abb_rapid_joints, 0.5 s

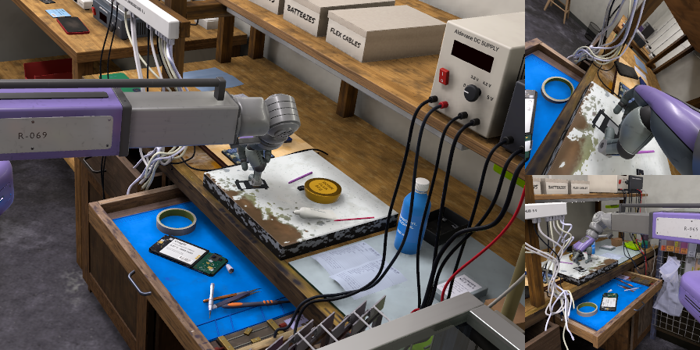R joints -36 87 181 39 -82 -92, 523 484 157, 4 6 -100, -54 84 3, 12, tips 17 26 104, 18 70 106, 7 36 87, -9 31 78, -18 32 69. Torso joints 556. Camera 773 -899 934, -14 87 -48, 97 21 10
MoveAbsJ [-35.6,86.7,180.8,38.9,-82.3,-92.2], vmax, fine, tool0;
g_MoveTo 12.2;
Set_thumb [17.2,26.1,104.4];
Set_index [17.6,70.3,105.7];
Set_middle [6.5,36.3,86.9];
Set_ring [-9.1,31.2,78.3];
Set_little [-17.8,32.1,69.5];
Set_torso [555.7];

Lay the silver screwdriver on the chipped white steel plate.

MoveAbsJ [-32.5,85.6,166.6,33.7,-92.9,-109.1], vmax, fine, tool0;
g_MoveTo 5.5;
Set_thumb [17.7,31.0,103.9];
Set_index [17.6,65.3,104.7];
Set_middle [5.7,36.3,86.8];
Set_ring [-9.1,31.1,76.9];
Set_little [-17.4,32.2,70.2];
